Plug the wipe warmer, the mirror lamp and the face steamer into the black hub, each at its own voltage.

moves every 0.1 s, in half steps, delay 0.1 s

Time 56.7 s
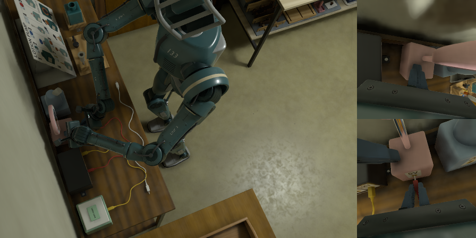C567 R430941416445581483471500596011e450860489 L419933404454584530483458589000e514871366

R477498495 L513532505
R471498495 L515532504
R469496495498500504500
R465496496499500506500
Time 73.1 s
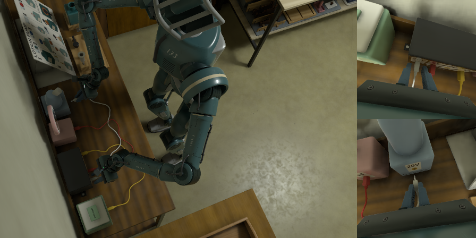C567 R423942451446581478463501593011e439850520 L453943356446581477461500592027e545863346

L504460502500500500473
L501446512500502500500
L493440527500504500500
L480442551500506500500
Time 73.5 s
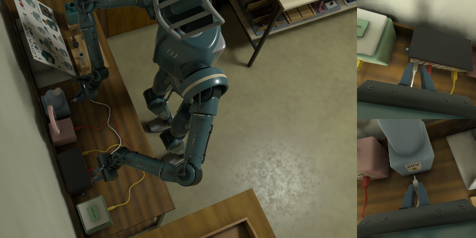C567 R423942451446581478463501593011e439850520 L454936357446581478461500592018e546859344

L466448570500508498500
L455454584500510498500
L450460590500510498500
L450464594500510498500
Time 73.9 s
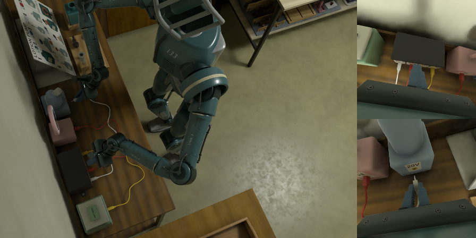C567 R423942451446581478463501593011e439850520 L447924370446582481466500594000e539858345

L451468596502512498500
L450472594502512498500
L452472592500510498500
L451470596500510498500
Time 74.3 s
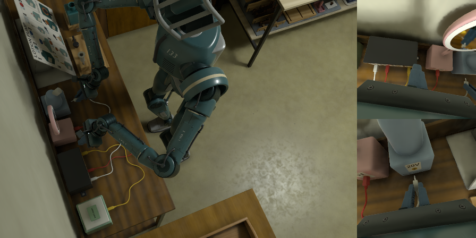C567 R423942451446581478463501593011e439850520 L436918390446583485474500597000e524859352

L451470596500510498500
L451472596502512498500
L452472594502512500500
L452472594500512500500
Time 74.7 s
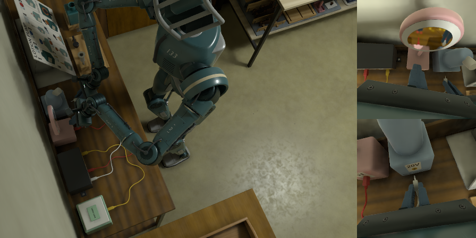C567 R423942451446581478463501593011e439850520 L425911411446584490481500598000e508859364

L450474592500510498500
L441480583500510498500
L430488574502510498500
L426500559502510500500
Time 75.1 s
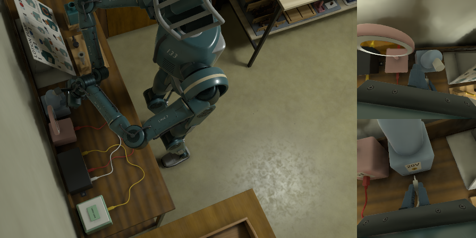C567 R423942451446581478463501593011e439850520 L414906430447584494489500599000e495857379

L431510544500508500500
L449520526500506500500
L469528514
L488530501
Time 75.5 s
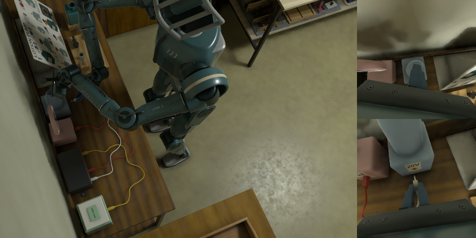C567 R423942451446581478463501593011e439850520 L400908440447585497495500600000e488855396

L498524500
L502520502
L504522502
L504526502
